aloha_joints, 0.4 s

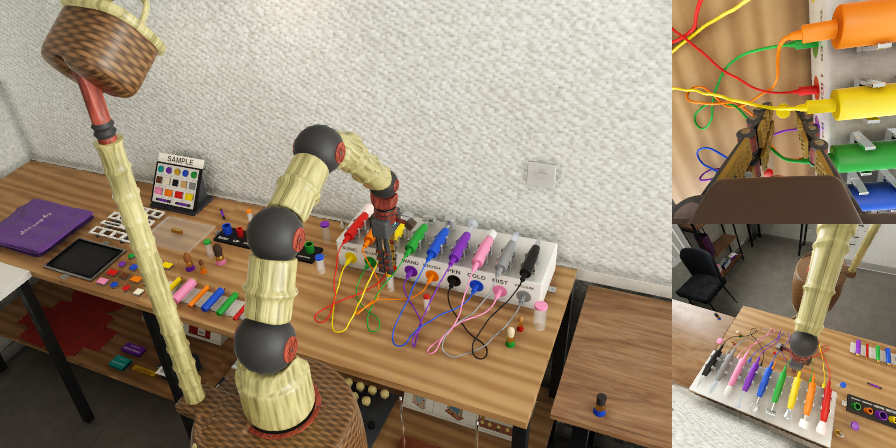R joints -2 28 31 77 0 44 -85, 669 25 102, -1 0 -100, 100 -6 -1, 29. Torso joints 246. Base. Camera -702 -671 1319, 70 44 -57, 46 -88 -11
[-0.037, 0.490, 0.544, 1.344, 0.002, 0.763, -1.478, 0.22, 0.246, 0.000, 0.000, 0.000]

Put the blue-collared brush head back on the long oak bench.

[-0.031, 0.404, 0.495, 1.363, 0.008, 0.881, -1.487, 0.22, 0.246, 0.000, 0.000, 0.000]
